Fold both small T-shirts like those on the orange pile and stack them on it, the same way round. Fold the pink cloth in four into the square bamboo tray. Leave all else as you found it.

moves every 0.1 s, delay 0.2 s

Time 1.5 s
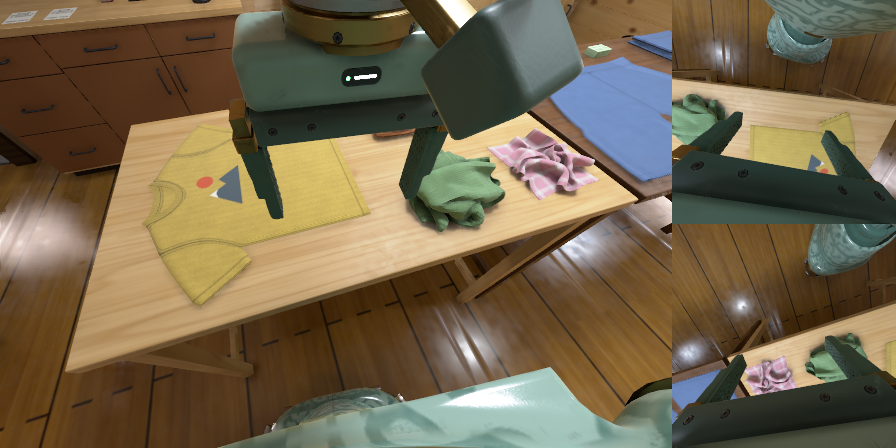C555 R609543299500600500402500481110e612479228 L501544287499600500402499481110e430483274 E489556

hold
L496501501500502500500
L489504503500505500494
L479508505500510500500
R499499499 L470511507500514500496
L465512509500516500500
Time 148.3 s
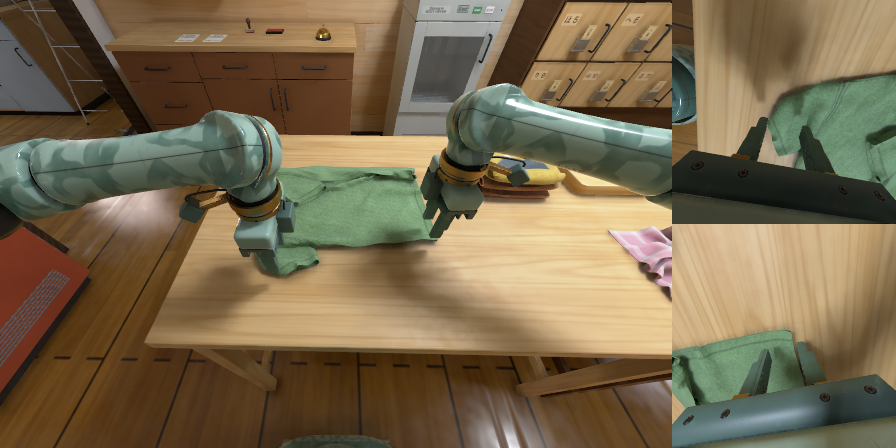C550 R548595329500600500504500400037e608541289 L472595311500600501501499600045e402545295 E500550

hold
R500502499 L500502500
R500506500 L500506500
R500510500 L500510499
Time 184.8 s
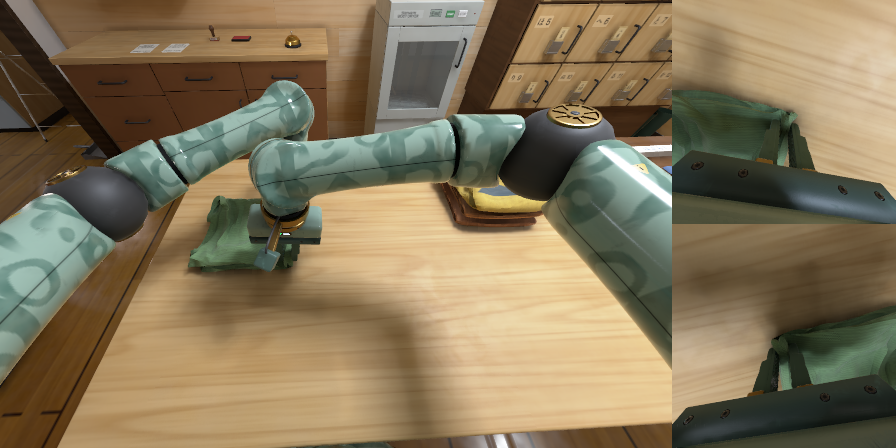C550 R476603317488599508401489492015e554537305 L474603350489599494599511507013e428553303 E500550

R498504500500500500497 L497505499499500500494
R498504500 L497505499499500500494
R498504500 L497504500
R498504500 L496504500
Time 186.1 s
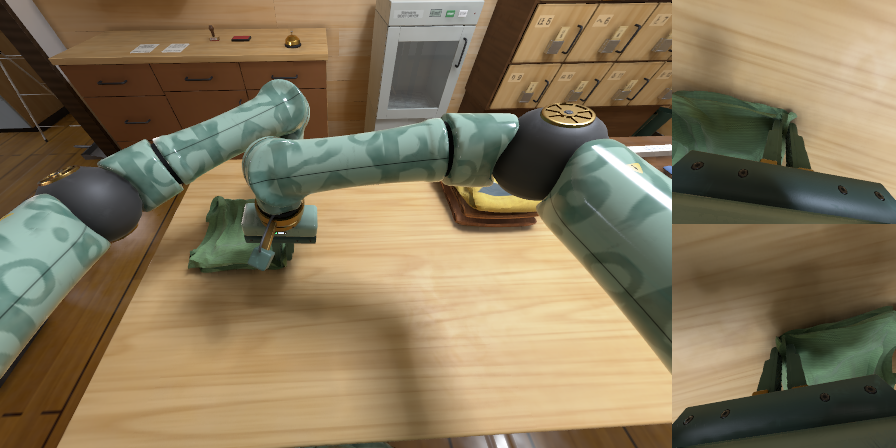C550 R474602317489599508401490492008e552537305 L472602349490599494599510507007e426553303 E500550

R491471499501500498500 L491470500501500498500
R492472500 L492470500500500498500
R494472500500499498500 L492470500500499498500
R496471500500497498500 L493471500500498498500
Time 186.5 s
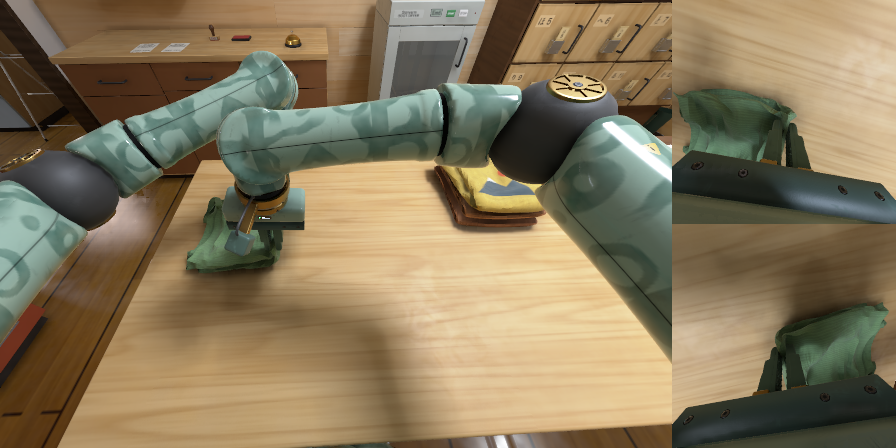C550 R471592317491599509401492492007e548530304 L469592349493600495599508507007e422548303 E500550

R497470500500496498500 L491470500500497498500
R497470501500496498500 L491469500500495498500
R498469501501495498500 L491469501500495498500
R499470502501495497500 L491470501500495498500
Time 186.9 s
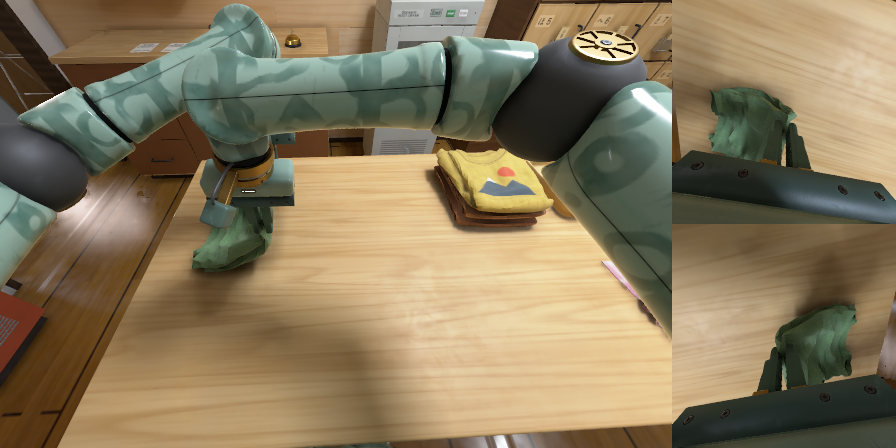C550 R469580317494599508401495489007e545523302 L465580350496600494599505511007e418540302 E500550

R499471502500495497500 L493471501500496498500
R499472502500495498500 L495471501500495498500
R501473503501494497500 L497472501501494497500
R503473503502493497500 L500474501501493496500
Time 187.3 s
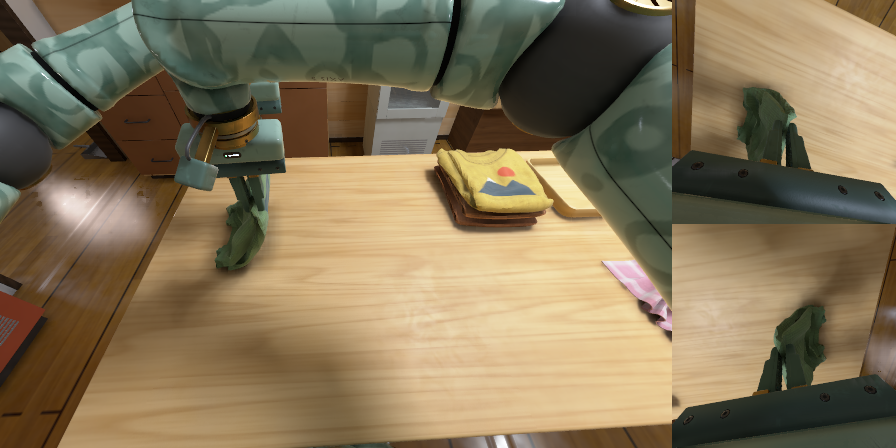C550 R469567318497600508402498482007e542515300 L462568350499600495598502518007e416531301 E500550

R507474504502491496500 L502475501501491496500
R512475505502489495500 L505474501502489496500
R518476506502488495500 L507475501502488495500
R521476506503488495500 L508476501502489495500
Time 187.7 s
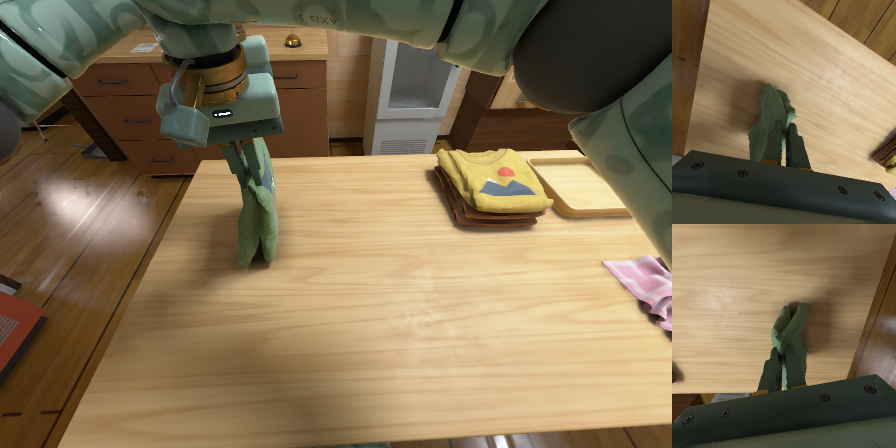C550 R471556320501600510404503471007e541510297 L462557351505600496596497529007e416524300 E500550

R524477507503489495500 L509477501502489495500
R525479507502489495500 L510479501502488495500
R524482508502488495500 L509481501502488495500
R522485508503488495500 L508484501502488495500
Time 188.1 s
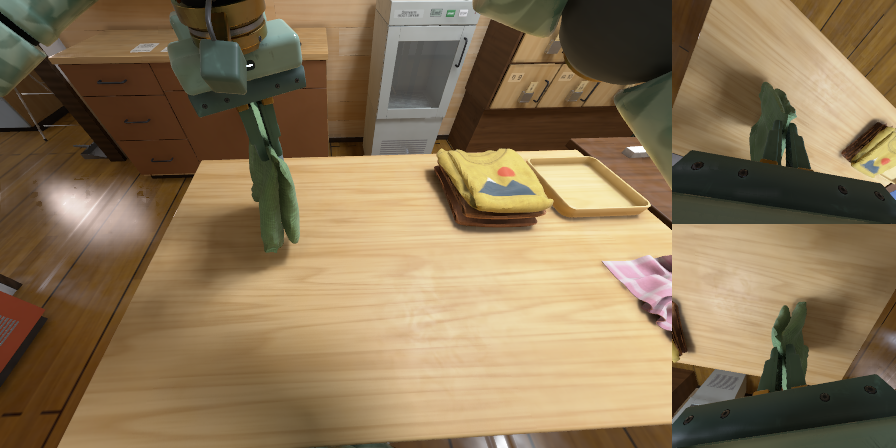C550 R479547323506599514411511456007e545504296 L466547352512599501589489544007e416519299 E500550

R520487508504489495500 L508487501504489495500
R518489508505489495500e511499501 L507489500505489495500
R517490508505489495500e510501502 L507490500505489495500
R516491508505490495500 L507490501505489495500e495501499
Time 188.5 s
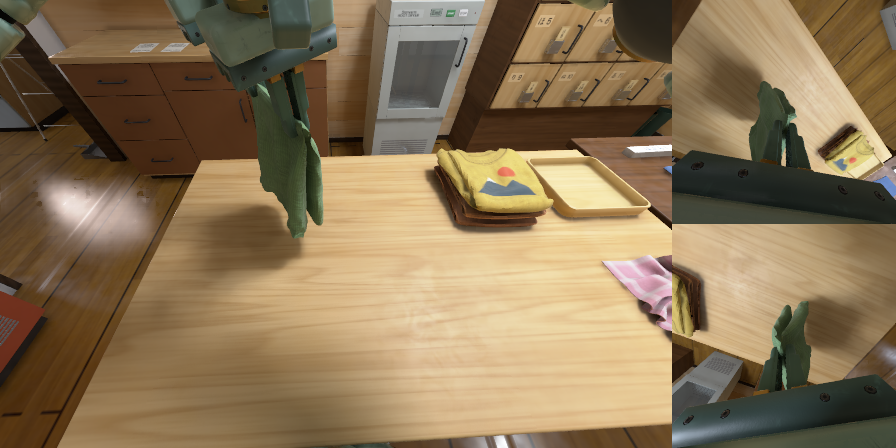C550 R488541326510598519421519442007e551501296 L469541353518598508579481558007e416515298 E500550

R516491509506490495500 L507490500505490495500
R516492509506489495500 L506492499505489495500
R515492509505489495500 L506492500505489495500
R515493509505490495500 L507493500505489495500
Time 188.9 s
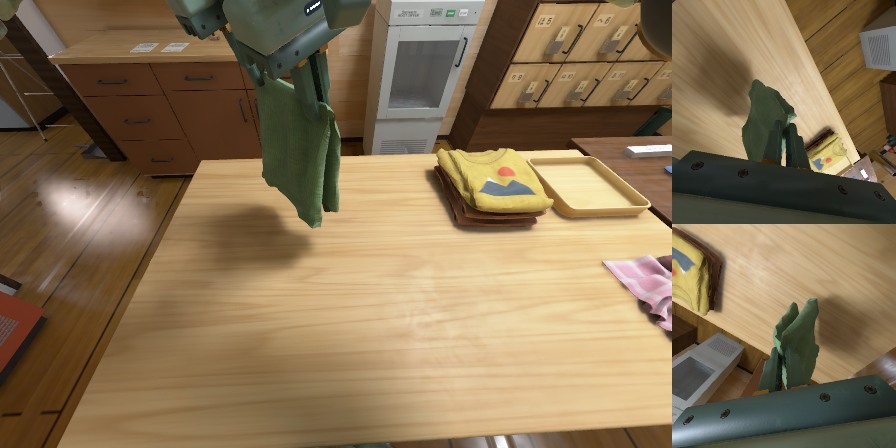C550 R495537330513595528432529433007e556502296 L472537353523596518568471567007e413516297 E500550

R514494509506490495500 L507493500505490495500
R514494509506489495500 L507494500505489495500
R514495509506489495500 L507494499505489495500
R514496510505489496500 L507495499506489496500
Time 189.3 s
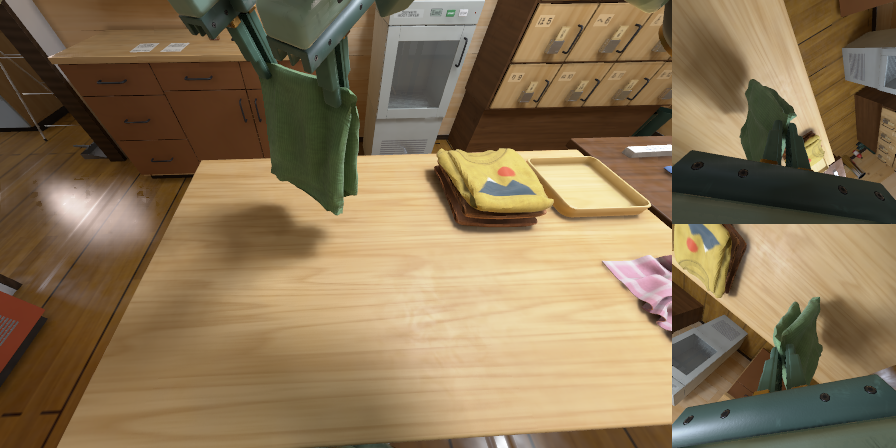C550 R501534334514592537446539426007e561502297 L475534353526592529554461574007e410515296 E500550

R513496510506489496500 L507496499506490496500
R512497510506490497500 L507497499506489497500
R512496509507490498500e515517505 L507497499506489498500
R512497509507489498500 L508497499506489498500
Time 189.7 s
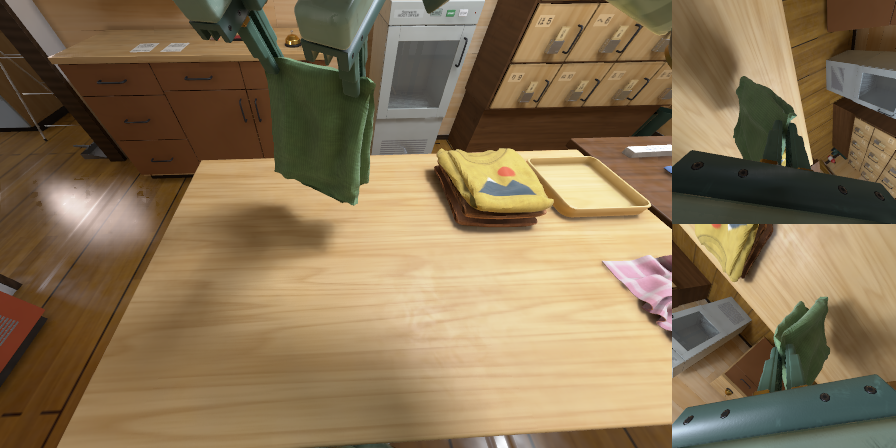C550 R507533338513587547460548422007e566506298 L477533353526588540540452578007e408515295 E500550

R512497510507489498500 L508497499506489498500
R512497510507490498500 L507497498507489498500
R511497510507489499500 L507497497507489498500
R511497510507489499500 L508497497507490499500
